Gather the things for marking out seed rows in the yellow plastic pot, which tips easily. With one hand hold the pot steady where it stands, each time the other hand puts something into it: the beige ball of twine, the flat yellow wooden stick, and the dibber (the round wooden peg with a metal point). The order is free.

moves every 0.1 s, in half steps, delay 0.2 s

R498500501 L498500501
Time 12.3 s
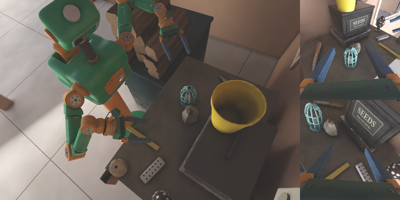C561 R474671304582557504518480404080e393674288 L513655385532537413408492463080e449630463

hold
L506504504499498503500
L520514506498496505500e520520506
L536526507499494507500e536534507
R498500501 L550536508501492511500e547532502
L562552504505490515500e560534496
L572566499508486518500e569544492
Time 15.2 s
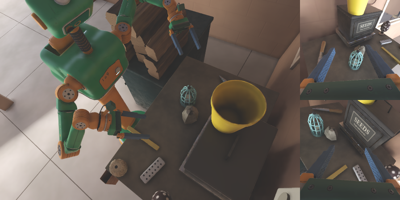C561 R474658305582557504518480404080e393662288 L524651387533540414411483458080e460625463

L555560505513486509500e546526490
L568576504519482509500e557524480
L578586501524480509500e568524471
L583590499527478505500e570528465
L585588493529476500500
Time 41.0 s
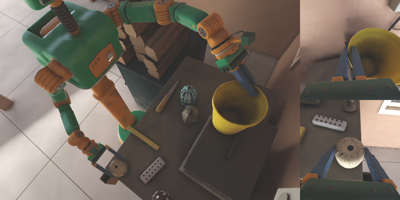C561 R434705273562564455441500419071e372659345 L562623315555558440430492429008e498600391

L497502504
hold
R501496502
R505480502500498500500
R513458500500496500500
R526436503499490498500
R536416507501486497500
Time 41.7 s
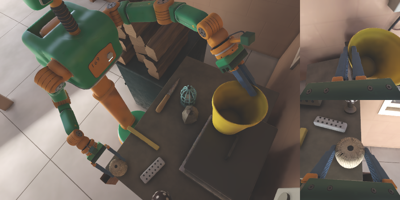C561 R435702273562565456442500419071e372659345 L562623315555557440431492429008e499600391

R545404512501484497500
R551398514500482496500
R554398517499480494500
R557398518499480494500
R559398519501482493500
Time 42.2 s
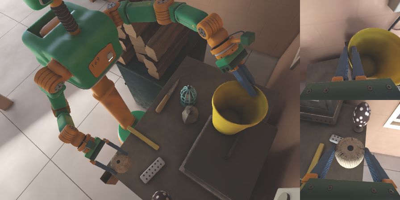C561 R446678275568564465453502412071e374661334 L562623315555557440431492429008e499600391

R562400520501484493500e564484402
R563400521499484494500e575472405
R564400523499484494500e565450403 L498502505
R567402526500486491500e552430407
R570404527500486491500e550420422
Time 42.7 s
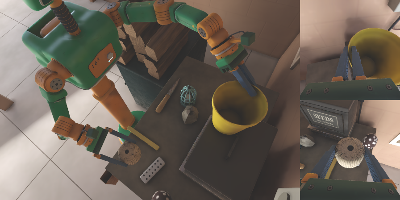C561 R462650279575562476467504406071e388657308 L562623315555558440431492429008e499600391

R573406528500488491500e561422443
R573408530499488489500e569428463
R576410531499490489500e571434478
R581412531501492488500
R584416534500492487500
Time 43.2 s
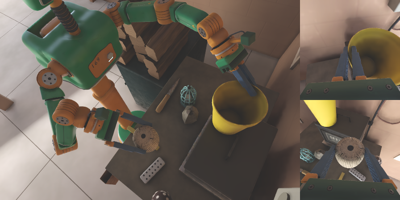C561 R482626286580558484476505403071e406636288 L562623315555558440431492428008e499600392

R587422535498492486500
R591430535498494486500
R597436537498496486500
R599446538497498484500
R603456540496498482500
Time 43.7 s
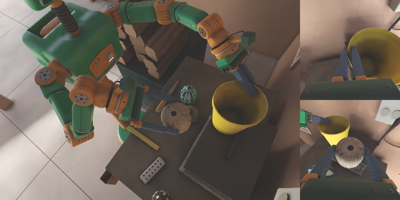C561 R506605293585551488482507402071e427619291 L562623315555558440431491428008e499600392

R605470539495500480500
R604482538495502480500
R591496535494500483500
R576506531495500485500
R555510523497500488500
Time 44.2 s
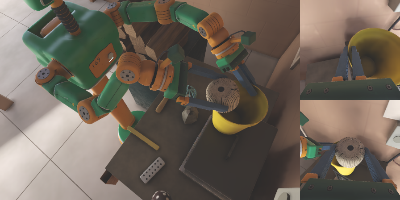C561 R535597303591539486483505402071e441609305 L562623315555558440431491429008e499600392

R534510515497500493500e511488524
R514506507e505488511
R501502502
R496500502499500498500
hold
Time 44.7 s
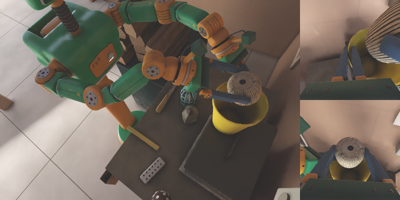C561 R547599307593532485483503402071e446606313 L563623316555558439431491429008e499600392

R496500500
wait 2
R494500501
hold
R494500501
hold
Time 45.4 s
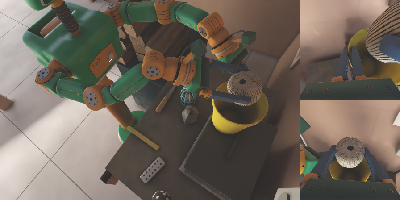C561 R547599307594532485483503402071e446606313 L563623315555558440431491429008e499600392

hold
hold
R495498503491500500500
R495496504482498500500
R495494504474496501500e496490495
R494494505468496502500
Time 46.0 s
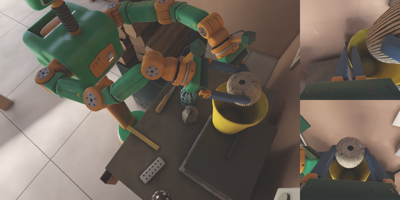C561 R546599307594531484483500401071e446606313 L563623315555558440431491429008e499600392

R492494506466494503500
R492496506466492503500
R491496504464492504500
R491496504465492505500
R492494506467490504500
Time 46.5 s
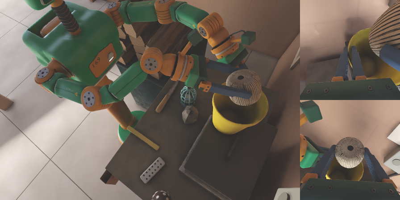C561 R546598308594528479488471405071e445605311 L563623315555558440430491429008e499600392

R490494507467486504500
R487496506468484506500
R487498506469484505500
R487498506471480505500
R488500508474478506500
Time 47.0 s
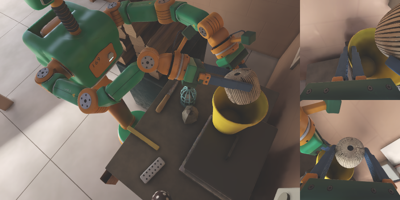C561 R544596309595526482502439421071e442604307 L563623315555558439430491429008e499600392

R486502507477476507500
R483504506479472507500
R481510502487472510500
R481514502500474513500
R487520500514486516500
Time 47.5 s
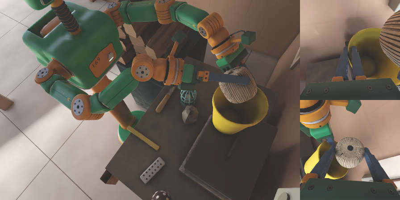C561 R541597311596529496520424438071e439603303 L563623315555558440430491429008e499600392

R494526496525500517500
R499526494527512516500
R503524492526518514500
R506524493527522510500
R506524493526524508500
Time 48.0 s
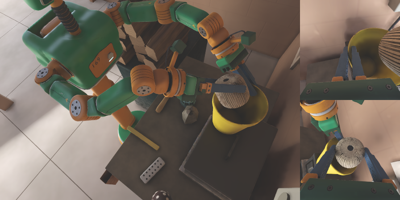C561 R539603309591541509535438430071e439602303 L563623315555558440430492429008e499600392

R506524493525526506500
R506524493525526506500
R507524492524526504500
R507522492523526502500
R507522492522526501500
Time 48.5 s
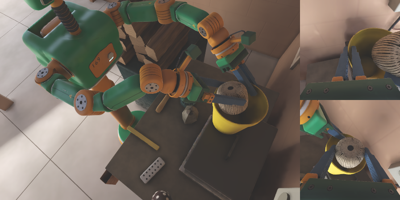C561 R542610307588547500521461410071e442602307 L563623315555558440430492429008e499600392

R506524493522526499500
R504522494520524500500
R504520494517522499500
R502518495514520498500
R501514497512514497500
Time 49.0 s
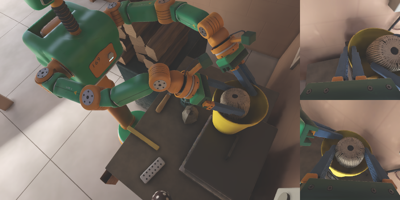C561 R545616305586549489498481402071e445604312 L563623315555558440431492429008e499600392

R498512496510510498500
R497510499507508497510
hold
R494502501500502500500
R496502500
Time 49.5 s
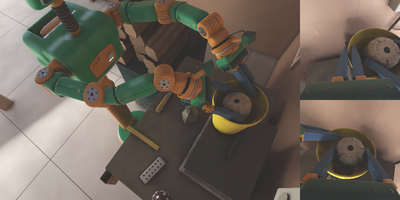C561 R547620303586548483484492402074e446606314 L562623315555558439430491429008e499600392

hold
hold
hold
hold
R491492504495492503500
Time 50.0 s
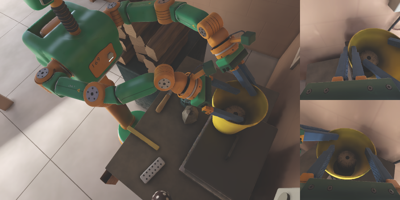C561 R547620303586548482484492402080e446605314 L562623315555558440431492428008e499600392

R487484506488484503500
R485476509481476502500
R480470514477470502500
R475460516475468498500
R466456516481470493500
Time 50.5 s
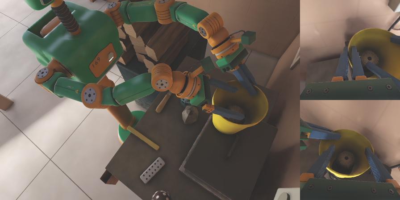C561 R546617304586549487495484402080e445604312 L562623315555558440431491429008e499600392

R445466515502476486500
R426478512521482479494
R413498512531482477500
R406518511535480479494
R402534513534480484500
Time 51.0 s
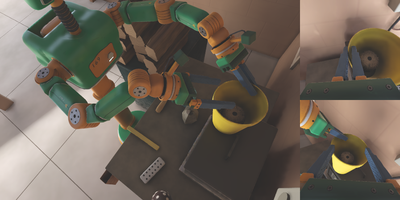C561 R534607308592539506516477404074e434609297 L563623316555558439430491429008e499600392

R401548515530482488494
R404558516525484493500
R408566516521486497494
R413574516516490501500
R417578517513494505493
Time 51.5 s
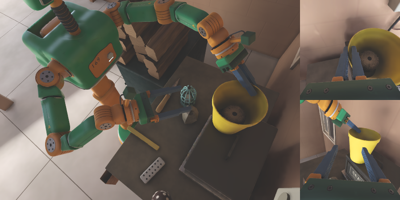C561 R507618311594519529529500404062e405628285 L562623315555558440430492429008e499600392

R419582516510498507500
R423584514506502508500
R433578513502504508500
R446566512498506510500
R454560510498506510500
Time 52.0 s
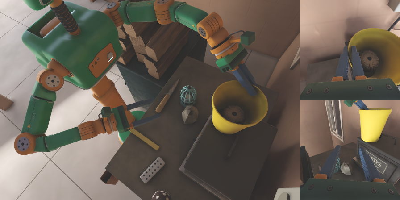C561 R484639314593517533532510406049e378628287 L562623315555557440430492429008e499600392

R450566510499508512500e469486514
R439582511496512515500e472482511
R432592514494518520500e481480507
R431596512493522523500
R432598510492524526500
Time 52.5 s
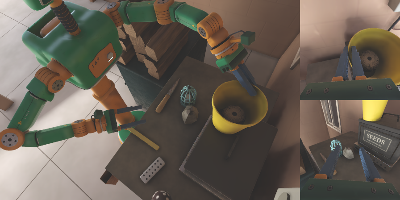C561 R469658317593527525523510403049e368622290 L562623315555558440431492429008e499600392

R433596512492528530500
R433596513492530535500
R434594515495530536500
R439584515496528535500
R449570513499526531500
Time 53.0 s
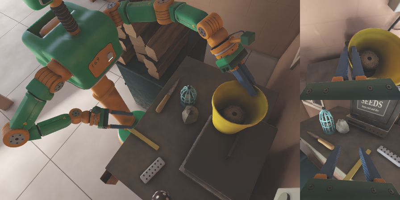C561 R451684320587549500497505400049e363628296 L562623315555558440431492429008e499600392

R459556512501520526500
R470540512502514519500
R482524508501510513500
hold
hold
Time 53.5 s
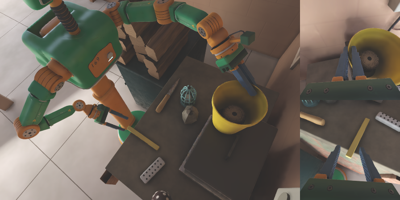C561 R439701323570569482474501403049e361639306 L562623315555557440431492428008e499600391

hold
hold
hold
R503500501
hold
hold
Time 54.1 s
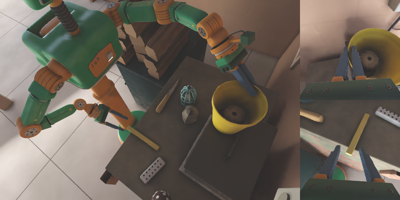C561 R438703324568571481473500404049e361640306 L562623315555557440431492429008e499600391

hold
R501512497
R504524494
R507532492
R512538492
R512536497
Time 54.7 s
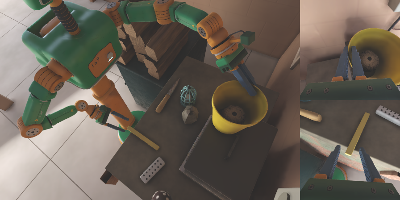C561 R439705323568571481473500404049e362641307 L562623315555558440431492429008e499600391

R510528498
R506520499
R504514500
R503508501
hold
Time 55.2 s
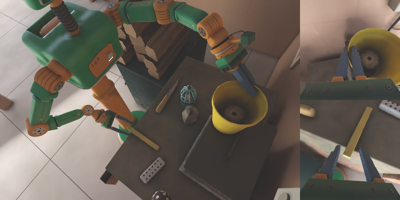C561 R442714321568570481472500404049e364646309 L562623315555558440431492429008e499600391

hold
R498500501500500500494
hold
R499500503500500500494
hold
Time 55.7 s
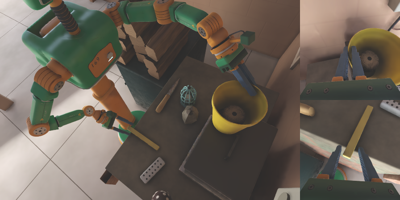C561 R443715321568571481473500404043e365647310 L562623315555558440431492429008e499600391

R499500503500500500494
hold
R500500500500500500494
hold
R499500503500500500494
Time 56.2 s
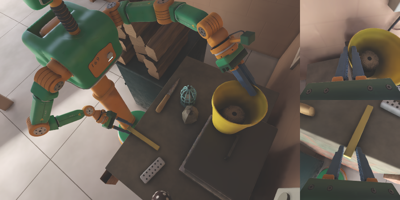C561 R443715321568571481472501404026e365647310 L562623315555558440431492429008e499600391

R499500503
R499500503500500500494
R500500500
R500500500498500501494
hold
hold
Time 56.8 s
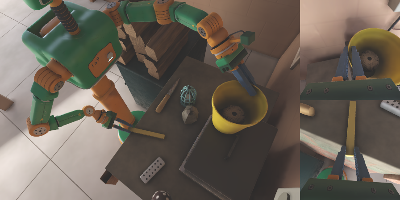C561 R443715321568571481472501404021e365647309 L562623315555558440431492429008e499600391

hold
Re494502507
hold
R498498501499500498500e489500514
R506482499496494497500e491494504
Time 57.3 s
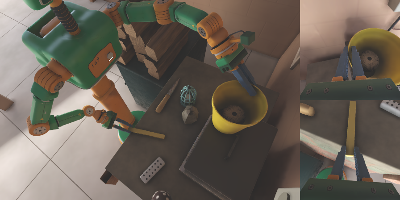C561 R443715321568571481473500404021e364647310 L562623315555558440431492429008e499600391

R514464496493488494500
R524450489487478491500
R528438485482468489500
R534430482478462486500
R536426483475460483500
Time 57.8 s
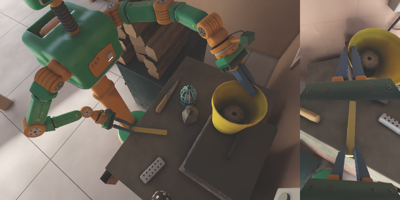C561 R446706319573566485485494401021e363644308 L562623315555558440431492429008e499600391

R536422483475460483500
R536420483474462481500
R534420484471462480500
R535420486471462480500
R535418486471464480500
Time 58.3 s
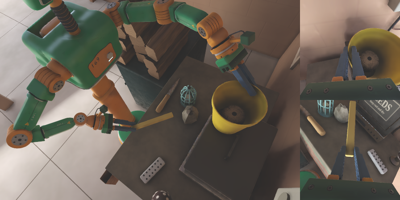C561 R457683313585553503523468408021e366626293 L562623315555558440430492429008e499600391

R534416484469466481500
R534416484468466479500
R535414486467468478500
R536414483467470478500
R536412483466472478500
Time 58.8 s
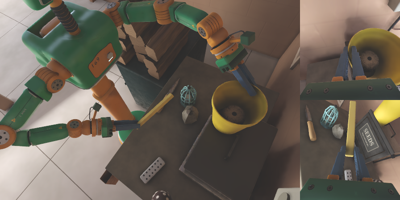C561 R465662309589542517541442430021e368613289 L562623315555558440431492429008e499600391

R536408488465474477500
R536408488465476477500e508552498 Le499504498
R536410483463480478500e522582496
R536412479461484478500e544578490
R537410485460486477500
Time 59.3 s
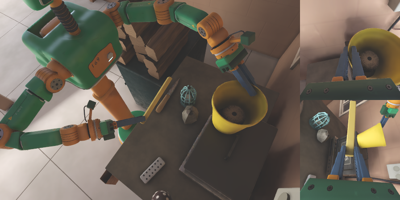C561 R475638305590533529542416465021e370613288 L562623315555558440431492429008e499600391

R539410489459488477500
R540410492458488480500
R540410495458490480500
R540412495456494481500
R540416497455496484500
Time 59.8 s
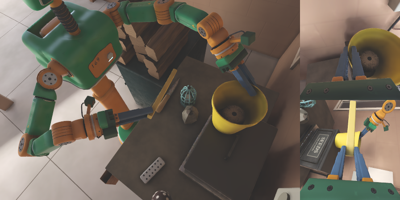C561 R485613301591529530528404507021e386625284 L562623315555558440431492428008e499600392

R539418499453500484500
R540422501454502486500
R542426505453504489500
R543432507450506492500
R544438508450510497500
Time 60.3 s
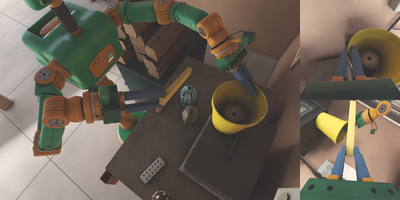C561 R498589300594530518517417553021e410610283 L562623315555558440431492428008e499600392

R545444512451512499500
R548452517453512502500
R549460519454514506500
R549468524456516510500
R546476527457516511500
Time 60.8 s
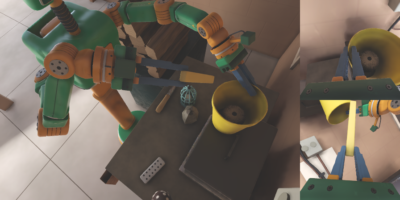C561 R509575303593536496524446581021e423595291 L562623315555558440431492428008e499600392

R541486527462514513500
R536494525471512514500
R529498520478510510500
R520502515486508507500
R510504507493504503500
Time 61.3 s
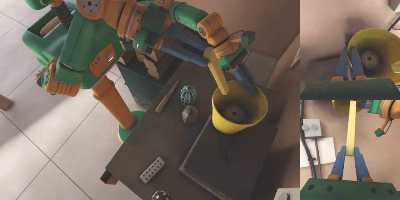C561 R521570310585542469541481589021e434580311 L562623316555558440431491428008e499600392

hold
hold
hold
hold
hold
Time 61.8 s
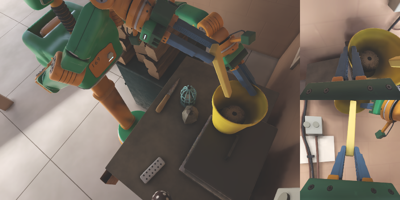C561 R523570311583543465544487589021e436578318 L562623316555558440431491429008e499600392

hold
R496502502
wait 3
R501516502
R508532503503500501500
R512548503504498505500
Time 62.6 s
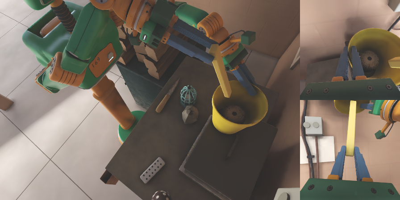C561 R523571311583543465544487589021e436578318 L562623316555558440431491429008e499600392

R516560506506498508500
R518568505507500510500
R518568505505500511500
R515566504503500512500
R512564503503500512500
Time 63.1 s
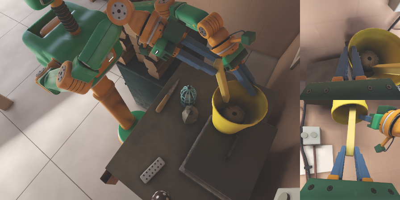C561 R527585312581548467544485588021e439584315 L562623315555558440431491429008e499600392

R508560503502500510500
R505552502499500507500
R503544501498500505500
R501536502498500505500
R499526503498498505500
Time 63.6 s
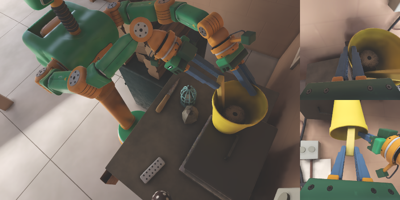C561 R532601312576556468546488588021e443590315 L562623316555558440431491429008e499600392

R496520502499498503521
R496512502
R496504502501500502500
R496500502
hold
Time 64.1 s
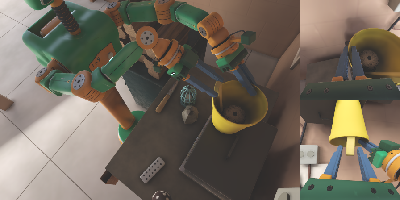C561 R532608312575557467546491588042e443593314 L562623316555558440430491429008e499600392

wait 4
R497500499
hold
hold
R488490503e499504498
R477478508
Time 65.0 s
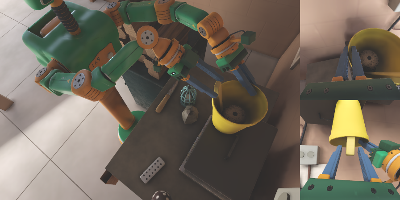C561 R532608312575558467546491588042e444593315 L562623316555558440431491429008e499600392

R465464514
R457458520502500499500
R449484528520504495500
R446518532538506491500
R452544529549508491500
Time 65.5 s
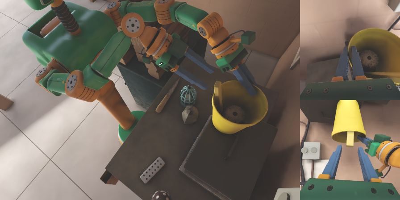C561 R524600316575558468546488588042e441590313 L562623316555558440430491429008e499600392

R458558528552510493514
R463566530552510498500
R467568529551510500500
R467570529551510505500
R467572529552510507500e484570481 Le498500496
